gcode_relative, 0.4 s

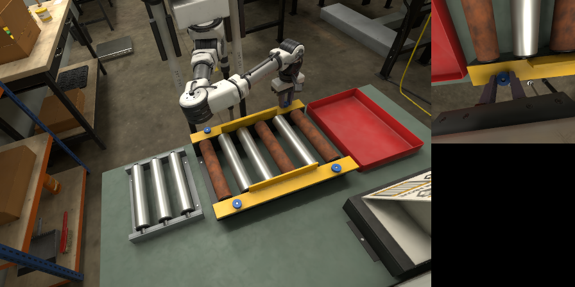R 494 217 115, 0 -1 -100, 11 -99 1, 26. Base. Camera 1137 -170 768, -65 8 -76, 28 95 -15

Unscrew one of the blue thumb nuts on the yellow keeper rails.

G91 G1 X0.5 Y-0.6 Z0.2 A0.2 B-0.3 C51.4 S21.7
